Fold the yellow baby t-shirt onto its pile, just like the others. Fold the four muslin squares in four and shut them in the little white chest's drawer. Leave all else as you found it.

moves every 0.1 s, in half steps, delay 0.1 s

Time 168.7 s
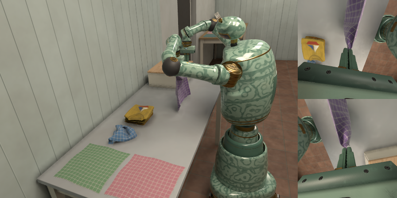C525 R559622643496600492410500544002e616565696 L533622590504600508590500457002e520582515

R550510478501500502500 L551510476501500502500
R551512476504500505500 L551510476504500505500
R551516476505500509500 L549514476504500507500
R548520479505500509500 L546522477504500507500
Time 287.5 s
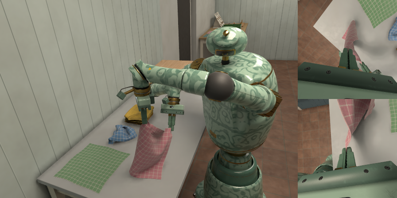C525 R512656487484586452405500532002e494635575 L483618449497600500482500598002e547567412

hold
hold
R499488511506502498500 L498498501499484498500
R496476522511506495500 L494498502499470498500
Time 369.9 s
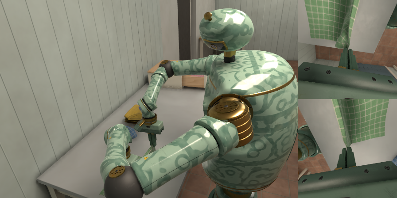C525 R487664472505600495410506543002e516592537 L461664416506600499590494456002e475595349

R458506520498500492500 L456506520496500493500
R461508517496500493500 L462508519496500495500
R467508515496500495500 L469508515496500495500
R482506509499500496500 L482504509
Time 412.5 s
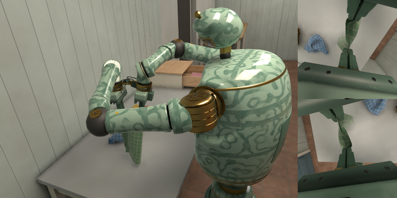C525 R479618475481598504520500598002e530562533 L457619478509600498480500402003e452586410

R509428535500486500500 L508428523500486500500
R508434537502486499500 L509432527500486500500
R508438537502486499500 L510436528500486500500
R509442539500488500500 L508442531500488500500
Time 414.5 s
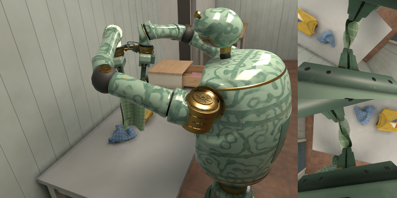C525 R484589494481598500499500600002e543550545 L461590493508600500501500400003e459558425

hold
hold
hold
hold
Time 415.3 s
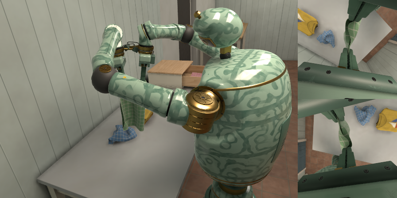C525 R484589494481598500499500600002e543550545 L461590493508600500501500400003e459558425

hold
hold
hold
hold
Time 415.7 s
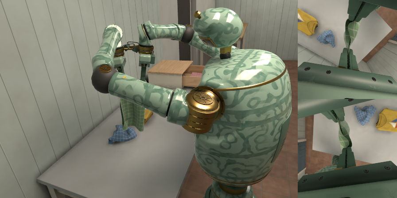C525 R484589494481598500499500600002e543550545 L461590493508600500501500400003e459558425

hold
hold
hold
B500499500
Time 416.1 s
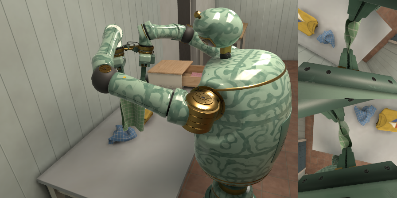C525 R484589494481598500499500600002e543550545 L461590493508600500501500400003e459558425

B501496499
B503492497
B506487495
B508483493
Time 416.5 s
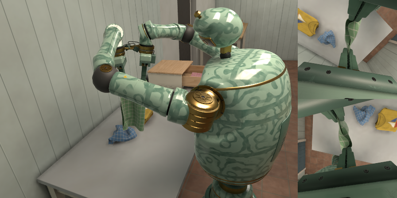C525 R485589498481598500500499600002e545550549 L462590497508600500500500400003e459558429

B509478492
B510474491
B512469489
B514465487
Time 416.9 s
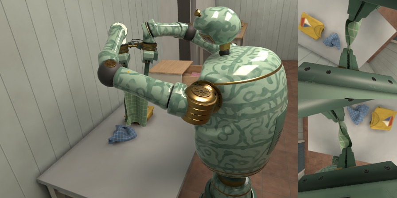C525 R490589514481598501503500600002e551550561 L467590514508600500497500400003e462558443

B515461486
B517458485
B518454483
B519451482
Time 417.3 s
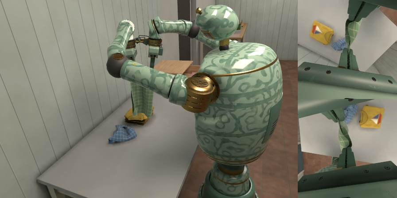C525 R498589537481598502508500600002e560550580 L475590538508600499493500400003e466558467

B520448481
B522445480
B523443479
B523440479
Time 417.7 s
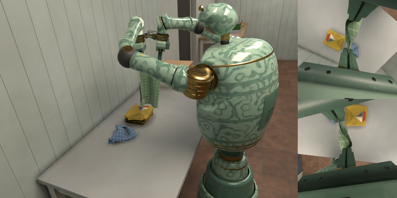C525 R508589562481598503513500599002e574550605 L486590564508600499488500401003e474558497

B524438478
L504498499 B524437477
B525436476
B525435477
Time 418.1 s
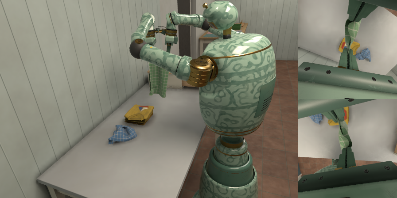C525 R526589598481598504520500598002e593550632 L504590602508600498480500402003e485558531

B525435477
B525435476
B525435476
B525435477
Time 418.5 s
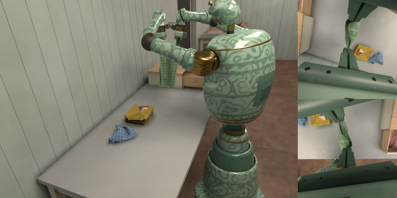C525 R542589626482598505526500597002e613550659 L520590631508600498474500403003e499558566

B525436477
B524437477
B524438478
B523441479
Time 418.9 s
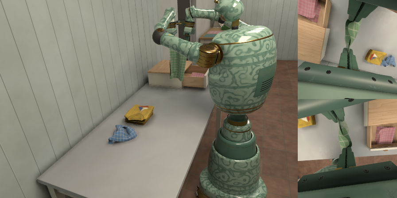C525 R562589656482598506532500595002e635550684 L540590662508600497468500405003e515558598

B522443479
B521445480
B521448481
B519451482
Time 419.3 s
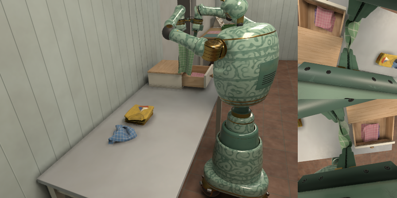C525 R581589681482598507538500593002e655550704 L560590688508600497462500407003e530558626

B518455484
B517458485
B515462486
B513465487
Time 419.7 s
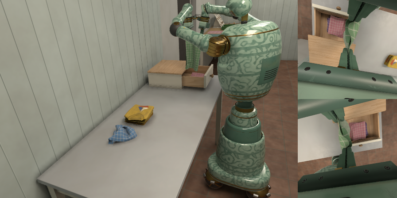C525 R596589699483598508542500591002e672550719 L575590708508600496458500409003e543558647

B512470489
B511474491
B509479492
B507483494
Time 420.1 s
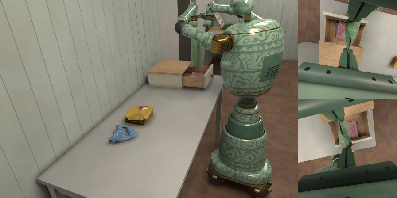C525 R606589711483598509545500590002e683550728 L586590719507600496456500410003e552558660

B505488495
B503492497
hold
hold
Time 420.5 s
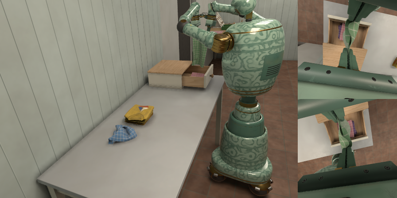C525 R610589714483598509545500589002e686550731 L589590723507600496455500411003e555558664

hold
hold
hold
hold
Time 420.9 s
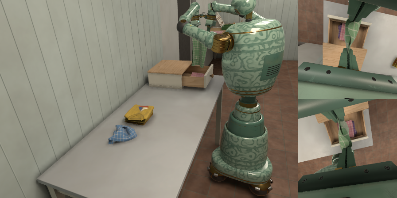C525 R610589714483598509545500589002e686550731 L589590723507600496455500411003e555558664

hold
hold
hold
hold
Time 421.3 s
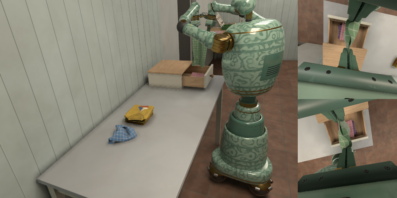C525 R609589714483598509545500589002e686550731 L589590723507600496455500411003e555558664

hold
hold
hold
hold
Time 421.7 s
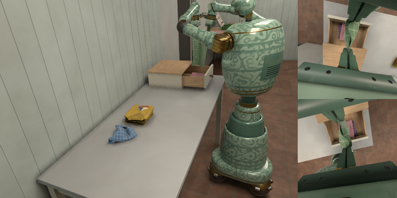C525 R609589714483598509545500589002e686550731 L589590723507600496455500411003e555558664

hold
hold
hold
hold
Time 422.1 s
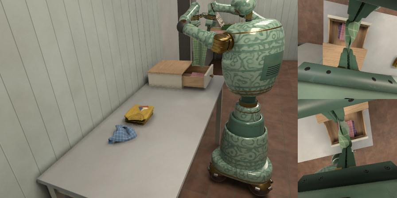C525 R609589714483598509545500589002e686550731 L589590723507600496455500411003e555558664

hold
hold
hold
hold
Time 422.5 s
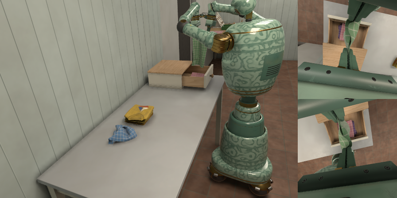C525 R609589714483598509545500589002e686550731 L589590723507600496455500411003e555558664

hold
hold
hold
hold
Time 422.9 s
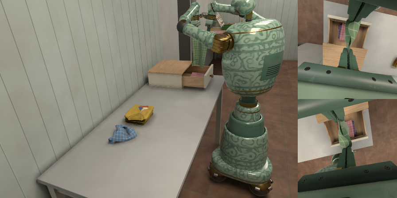C525 R609589714483598509545500589002e686550731 L589590723507600496455500411003e555558664

hold
hold
hold
hold
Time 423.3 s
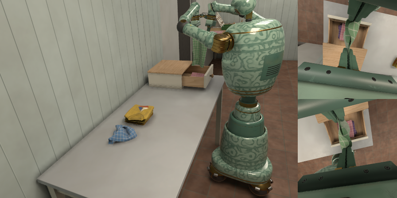C525 R609589714483598509545500589002e686550731 L589590723507600496455500411003e555558664

hold
hold
hold
hold
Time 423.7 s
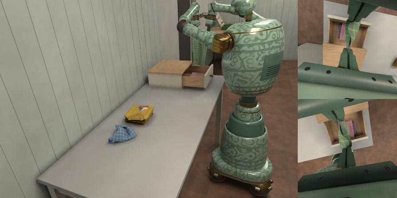C525 R609589714483598509545500589002e686550731 L589590723507600496455500411003e555558664

hold
hold
hold
hold
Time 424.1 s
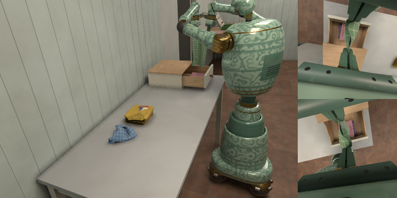C525 R609589714483598509545500589002e686550731 L589590723507600496455500411003e555558664

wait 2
R501502512 L501500512
R503504526 L503502526
R504508538 L506508536
R505510540500498500500 L506510538
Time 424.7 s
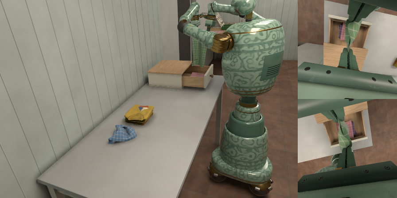C525 R610590718483598509545500589002e687552732 L590590727508600496455499411003e559559667

R505514540 L504514538502498499500
R507518540 L505516540
R509524539 L507522542
R510528539500498500500 L511528541
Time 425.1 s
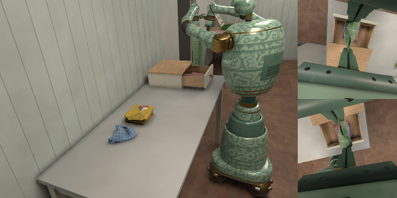C525 R611594727483598508544500590002e690557735 L591594736508600496455500410003e566562673

R512536536 L514536536502498499500
R512542530 L515540531
R513548524 L513546525
R509552518 L512552520
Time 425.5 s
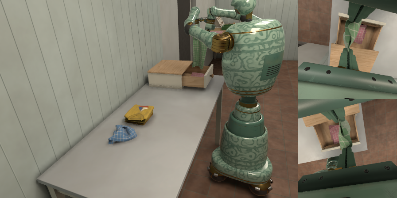C525 R614601733483598508543500590002e693564738 L593602742508600496456500410003e572568677

R506556509 L504558507
R498556494e502546508 L498556494
R489546474e486536502 L489544474
R480530456e476518496 L480530456
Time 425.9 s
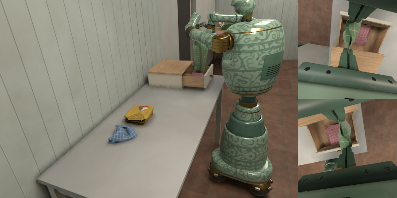C525 R614613734483598508544500590002e693572739 L594614743508600496456500410003e568575676

R475518445e466502490 L474520443
R474514443 L474514441
R477514444 L475514445
R477516446 L475516447
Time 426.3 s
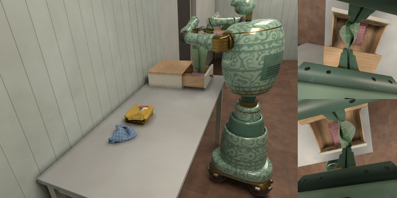C525 R609617723483598508544500590002e686572737 L588618732508600497456501410003e555579668

R478516448 L477516446
R478518448 L478516448
R478518450 L478518450
R481518453 L479518454
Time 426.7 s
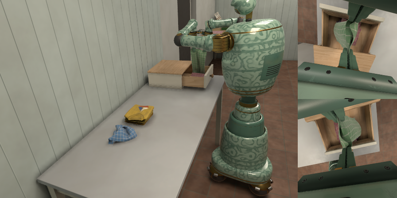C525 R603622712483598509544500590002e679573734 L583622720508600497456501410003e546582659

R482518457 L480518458
R483518459 L483518459
R484518463 L484518463
R486518464 L484516465
